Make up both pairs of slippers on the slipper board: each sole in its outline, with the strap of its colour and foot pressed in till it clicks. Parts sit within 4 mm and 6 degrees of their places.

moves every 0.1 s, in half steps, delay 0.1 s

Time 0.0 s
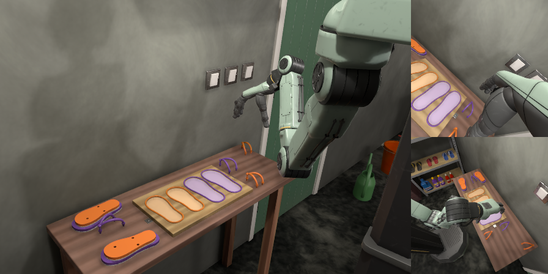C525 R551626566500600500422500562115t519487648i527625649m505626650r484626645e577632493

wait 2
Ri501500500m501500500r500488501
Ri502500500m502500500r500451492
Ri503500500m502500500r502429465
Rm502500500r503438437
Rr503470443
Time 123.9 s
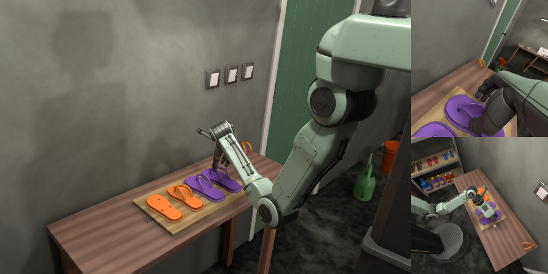C525 R525681567481597516562500578051t519521649i531591650m508592650r487549579e561656462

hold
hold
Rt500503500i500496500m500497500
Rt500507500i500493500m500493500
Rt500510500i500490500m500490500
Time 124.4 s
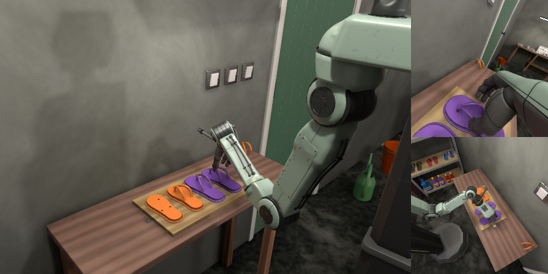C525 R525680567480597516563500578050t519521649i531591650m508591650r487549579e561657461

Rt500511500i500489500m500489500
Rt500511500i500489500m500489500
Rt500510500i500494500m500495500
Rt500503500i500494500m500495500
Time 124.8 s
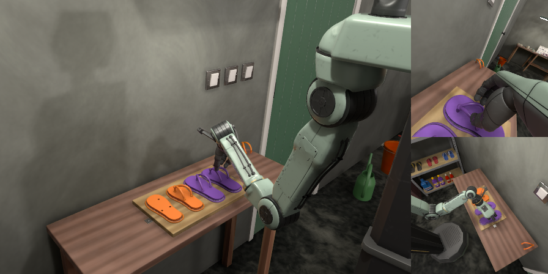C525 R525680567480597516563500578026t519533649i531578650m508578650r487549579e561657461

Rt500503500m500497500
Rt500504498i499496499m500497499
Rt502520494i498490497m499491497r500500497
R500506500t500501500i499500500m500499500r500500501
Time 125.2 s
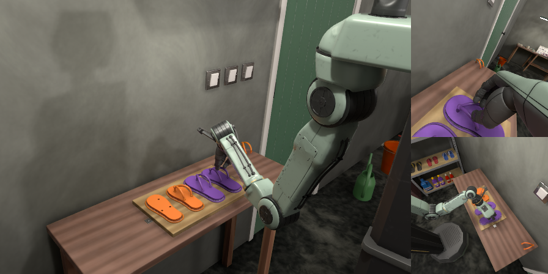C525 R525680567480597516563500578015t520539649i531572650m508573650r487549579e561657461

R500514500t501509498i499496499m500496499r500500499
R500522500t499490503i501506501m501504502r500500502
R500524500
R500526500t499491503i501506502
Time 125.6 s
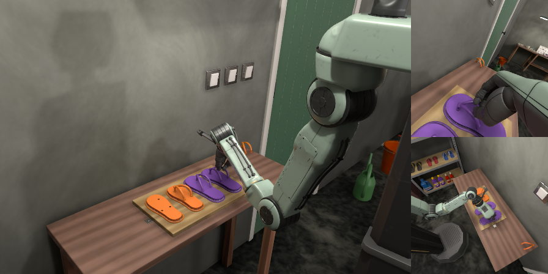C525 R525683567480597516563500578001t520548646i529567648m508569649r487549579e562657461

R498530499t499489503i502508503m500504502
R498530499t499488503i502510503m500505502
Rt499486504i502511504m500506503
R497520500t499485504i502513504m500507503
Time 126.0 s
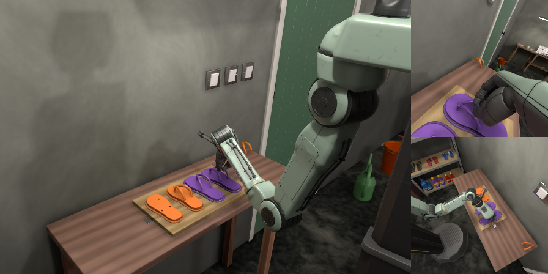C525 R525684567480596518563499578000t520548647i530565647m508568648r487549580e562657460

R497506500t499484504i502515505m500509504
R497492503t499482504i502516505
R497478503t499480504i503517505m500509503
R499478502t500481503i503516503m500507502
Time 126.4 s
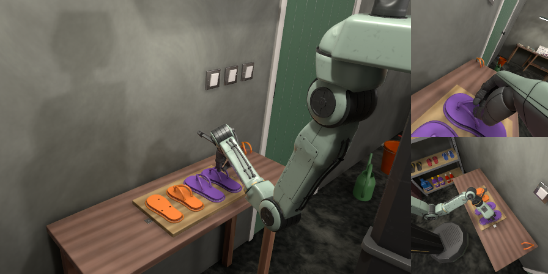C525 R525683567480597517563499578005t519545648i530568649m508572650r487549580e562657460

Rt501498500i501505500m500499499
R500496500t501508498i499493498m500496498
Rt501511498i498490498m500495498
hold
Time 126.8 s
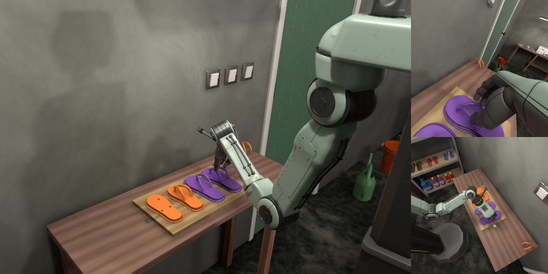C525 R525680567480597516563500578027t519532650i532580652m508576651r487549580e561657462

hold
R500488500t500497500i500504500m500504500
R502474504t500492500i500508500m500508500
R511458522500504500500t500489500i500511500m500511500
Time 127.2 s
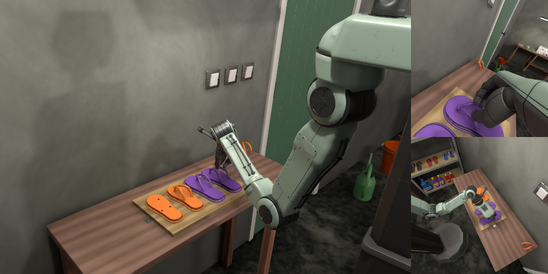C525 R525679567480597516563500578015t520539649i531573650m508573650r487549580e561656462

R521446541502510501500t500488500i500511500m500511500
R528444560502514501500t500488500i500511500m500511500
R535448571502516501500t500488500i500511500m500511500
R537448575502518501500t500490500i500510500m500510500
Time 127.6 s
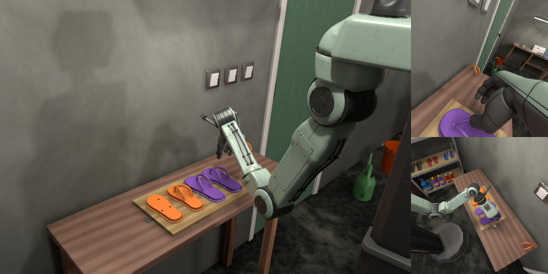C525 R529668575480596518568500574042t520525649i531587650m508587650r487549580e558653471

R537450575503518500500
R537450575503518500500
R537450575503518500500
R538450576503518500500
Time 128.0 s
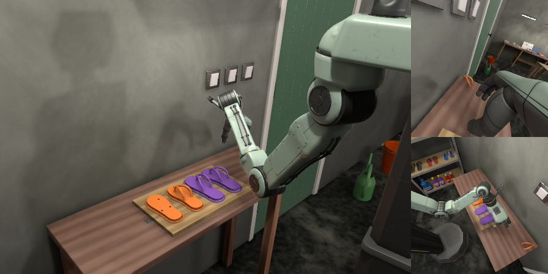C525 R537657592482596522577500564062t519516649i531596650m508597650r487549580e555645487

R538452576503518500500
R538454579503518500500
R537456578503516500500
R533468569503512500500
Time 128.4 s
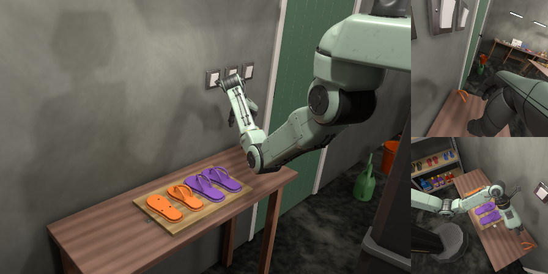C525 R546646609486596525585499553062t519516649i531597650m508597650r487549580e554632503

R529482558503506500500
R517496535
R507506514
hold
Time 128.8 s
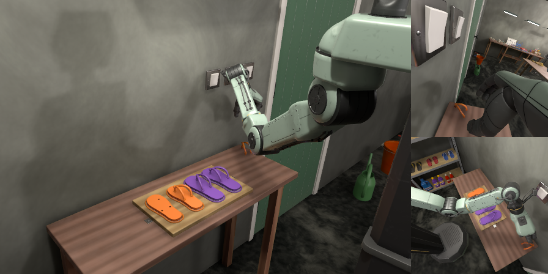C525 R552642622487596526588499548062t519516649i531597650m508597650r487549580e556623512

R498504499
R498502499500502500500
hold
hold
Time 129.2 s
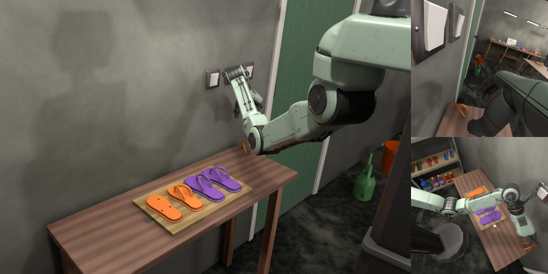C525 R553643622487595527588499547062t519516649i531597650m508597650r487549580e556623512

R500500500
R500506500e501508498
R500518500e501522498
R500532500e501534498
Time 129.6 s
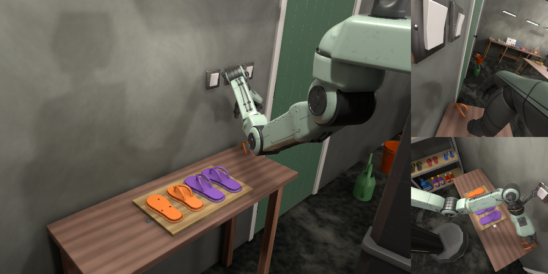C525 R552644622487595527588499547062t519516649i531597650m508597650r487549580e556623512

R500544500e501542498
R500554500e501548496
R500550500e501548496
R500544500e501544498
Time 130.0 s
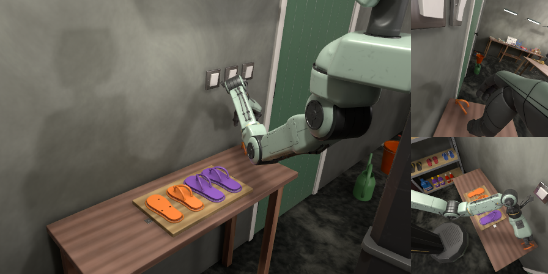C525 R553655622487596527588499547062t519516649i531597650m508597650r487549580e556632512

R500540500e501542498
R500540500e500542500
R500540500e500544500
R498544499e501544498
